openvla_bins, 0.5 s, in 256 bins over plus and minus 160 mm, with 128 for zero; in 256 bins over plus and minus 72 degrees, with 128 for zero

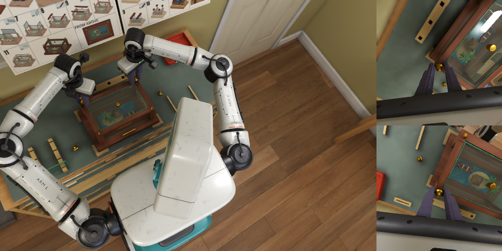R -220 -193 1191, -17 35 92, -67 64 -37, 26. L -412 -92 1118, -17 35 92, 96 27 7, 25. Base. Camera 1237, 17 -35 -92

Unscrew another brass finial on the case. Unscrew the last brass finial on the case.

128 128 128 117 151 188 51 128 128 128 117 151 188 51 128 128 128
